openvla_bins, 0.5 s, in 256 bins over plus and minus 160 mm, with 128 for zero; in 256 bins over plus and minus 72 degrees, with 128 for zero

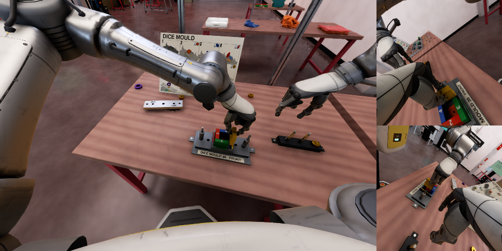R 358 -39 442, 0 65 76, -98 -15 13, 37, tips 13 14 134, 16 87 135, 7 47 80, -11 43 71. L 166 22 448, 2 67 74, -98 -14 15, 3, tips 16 -37 134, 17 -63 136, 7 -48 70, -11 -45 62. Base. Camera 466, 0 -64 -77

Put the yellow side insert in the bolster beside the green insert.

128 128 128 128 128 128 91 128 128 128 128 128 128 128 128 128 128 128 128 128 139 145 128 128 128 0 128 128 128 128 128 128 128 128 128 128 128 128 128 128 128
